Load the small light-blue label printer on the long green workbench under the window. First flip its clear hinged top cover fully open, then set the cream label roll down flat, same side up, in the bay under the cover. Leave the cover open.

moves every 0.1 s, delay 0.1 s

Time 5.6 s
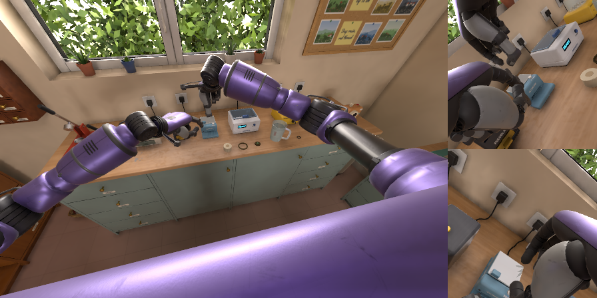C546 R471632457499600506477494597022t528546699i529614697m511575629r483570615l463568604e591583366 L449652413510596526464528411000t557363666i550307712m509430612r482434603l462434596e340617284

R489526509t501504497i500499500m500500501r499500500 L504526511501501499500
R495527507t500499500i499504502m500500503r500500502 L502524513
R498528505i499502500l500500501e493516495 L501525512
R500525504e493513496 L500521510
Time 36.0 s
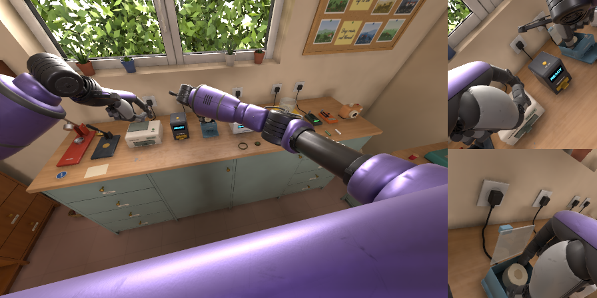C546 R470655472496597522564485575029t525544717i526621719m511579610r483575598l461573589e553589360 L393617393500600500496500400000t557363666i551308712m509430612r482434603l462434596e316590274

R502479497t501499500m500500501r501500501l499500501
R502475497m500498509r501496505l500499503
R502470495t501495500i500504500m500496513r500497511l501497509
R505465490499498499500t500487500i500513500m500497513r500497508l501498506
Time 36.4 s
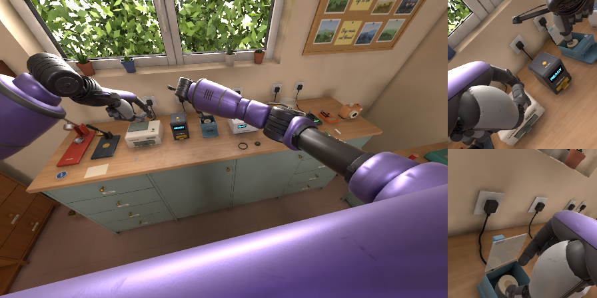C546 R470646472496597523564485575029t526543717i526620719m512577615r484572601l461572591e555587361 L393617393500600500496500400000t557363666i551308712m509430612r482434603l462434596e316590274

R508462483499496499500t500480500i500520500m500497507r499499504l502498508e509486506
R516468475497492498500t500478500i500522500m499500504r499499504l502498507e525490508
R523476469495487496500m499502505l502498505
R528483464494485495500r499500504l500500503
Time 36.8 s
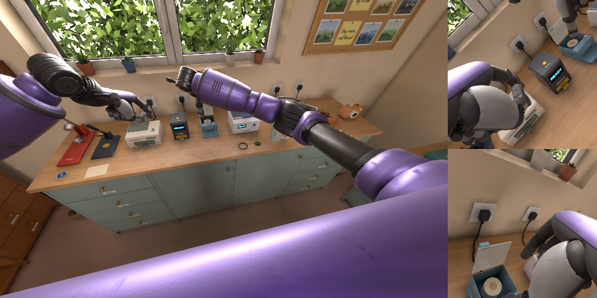C546 R475632463497597522557484581062t526520718i526644719m511574626r483570610l463569602e565583365 L393617394500600500496500400000t557363666i551308712m509430612r482434603l462434596e316590274

R528483463493484495500r500500504l500500502
R528483462493484495500e541496502
R527482464493484495500r500500503e537491502
R524484468493486495500
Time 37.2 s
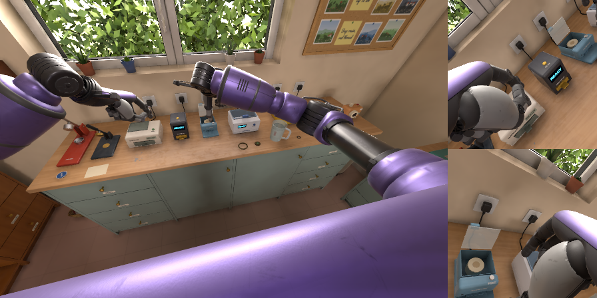C546 R487625447498598518535484592069t526516718i526647719m511576630r483570615l463568604e589584366 L393617394500600500496500400000t557363666i551308712m509430612r482434603l462434596e316590274

R519488474493489496500
R513492481494492497500
R509494487495495497500
R505496493
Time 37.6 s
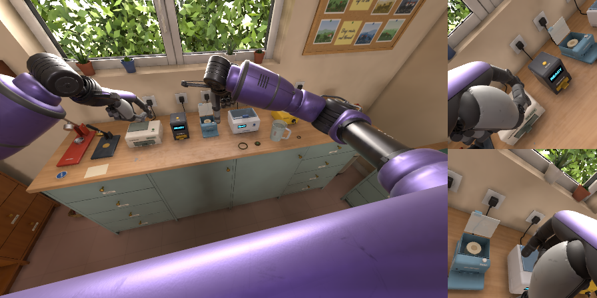C546 R494620437500599513519487597069t526516718i526647719m511576630r483570616l463568604e603582365 L393617394500600500496500400000t557363666i551308712m509430612r482434603l462434596e316590274

hold
hold
hold
hold
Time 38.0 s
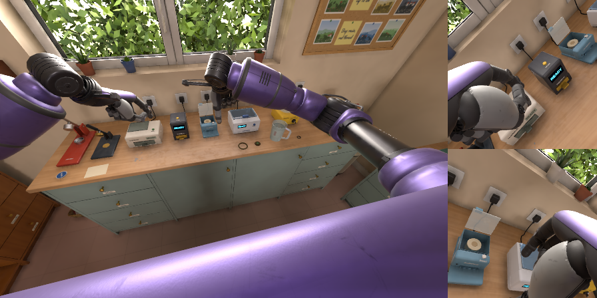C546 R495620436502599511518489598069t526516718i526647719m511576630r483570616l463568604e604581365 L393617394500600500496500400000t557363666i551308712m509430612r482434603l462434596e316590274

hold
hold
hold
hold
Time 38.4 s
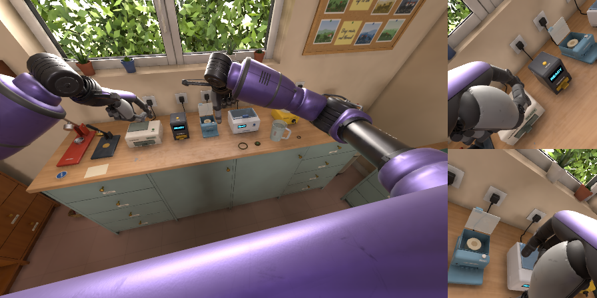C546 R495620436502599510518489598069t526516718i526647719m511576630r483570616l463568604e603581366 L393617394500600500496500400000t557363666i551308712m509430612r482434603l462434596e316590274

R500499498
hold
hold
hold
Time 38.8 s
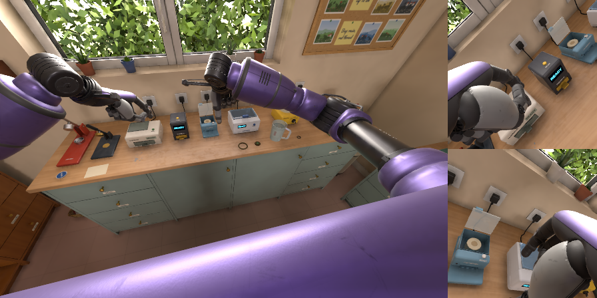C546 R495620436502599510518489598069t526516718i526647719m511576630r483570616l463568604e603581366 L393617394500600500496500400000t557363666i551308712m509430612r482434603l462434596e316590274

done
